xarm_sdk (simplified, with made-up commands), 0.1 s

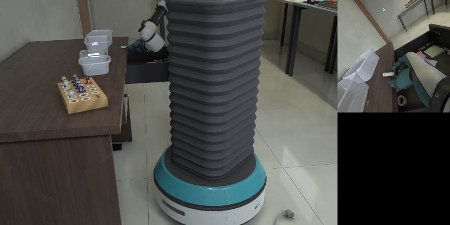R 27 -515 743, 40 -85 -34, -90 -43 0, 17, tips 15 24 124, 15 68 125, 6 44 74, -10 40 66, -21 39 59. Base. Camera 1106 797 1141, -65 -63 -42, -68 73 -3
arm.set_servo_cartesian([27.5, -515.4, 742.8, -179.2, -69.9, -65.3])
arm.set_gripper_position(151)
arm.move_thumb(15.2, 24.0, 124.1)
arm.move_index(15.0, 68.4, 125.0)
arm.move_middle(6.4, 43.9, 73.8)
arm.move_ring(-9.7, 40.2, 65.8)
arm.move_little(-21.1, 39.1, 59.2)
base.move(0.0, 0.0, 0.0)

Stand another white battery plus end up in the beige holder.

arm.set_servo_cartesian([27.6, -515.1, 739.7, -179.2, -69.8, -65.3])
arm.set_gripper_position(117)
arm.move_thumb(15.3, 27.4, 123.6)
arm.move_index(14.9, 66.0, 125.1)
arm.move_middle(6.5, 43.9, 74.4)
arm.move_ring(-9.7, 40.2, 66.4)
arm.move_little(-20.9, 39.1, 59.3)
base.move(-0.1, 0.1, 0.0)
